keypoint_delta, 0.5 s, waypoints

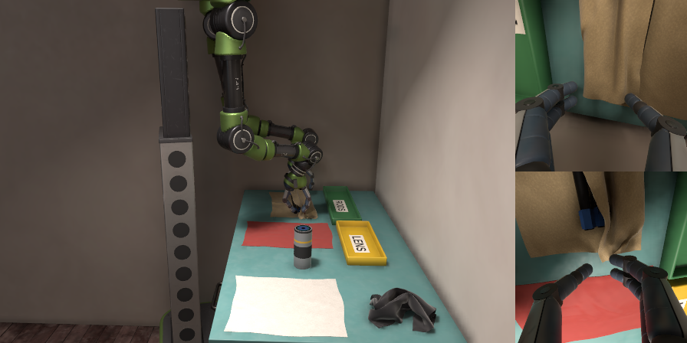R 160 643 1644, 13 99 -1, 99 -13 -6, 24, tips 0 -21 145, 12 20 147, -12 20 147. L 199 648 1930, 17 98 -1, -98 17 6, 68, tips 0 43 146, 12 -42 147, -12 -42 146. Base. Camera 1491, 0 28 96, 100 1 0

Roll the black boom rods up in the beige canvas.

R521501512461499505499505502t500490500i500510500m500509499 L500501500496501500505498500t500501500i500500500m500499500 B500500500
